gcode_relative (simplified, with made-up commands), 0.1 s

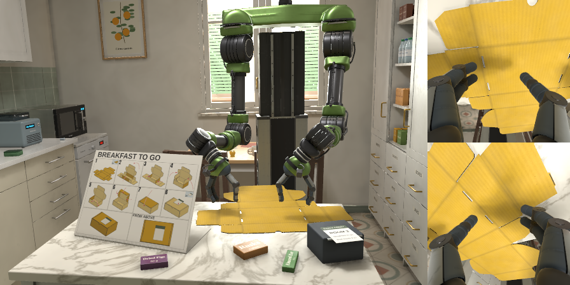R 455 -295 925, 8 15 -98, -53 -83 -17, 75, tips 0 -47 146, 12 45 146, -12 45 146. L 519 -47 936, -2 -5 -100, -17 -98 6, 75, tips 0 47 146, 12 -45 147, -12 -45 147. Base. Camera 1800 -283 1381, -98 -3 -18, -3 100 -4

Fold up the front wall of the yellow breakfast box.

T1 G91 G1 X-6.9 Y-1.3 Z-10.5 A-0.8 B0.1 C-2.8 S75.0
T2 G91 G1 X8.6 Y18.9 Z-7.3 A-0.6 B0.5 C-2.5 S75.3
